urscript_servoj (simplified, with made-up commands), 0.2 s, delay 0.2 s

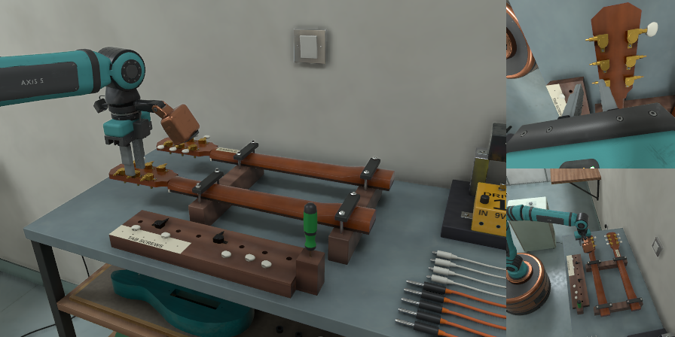R joints 18 7 89 0 84 70, 694 -207 126, 0 0 -100, 100 3 0, 29. Base. Camera -72 -845 555, 83 37 -42, 39 -92 -4
servoj([0.3155, 0.1157, 1.5599, 0.0010, 1.4675, 1.2288])
rq_move(188)
set_base([0.000, 0.000, 0.0000])

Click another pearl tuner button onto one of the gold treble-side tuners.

servoj([0.3507, 0.0820, 1.6022, 0.0012, 1.4590, 1.5211])
set_base([0.000, 0.000, -0.0001])
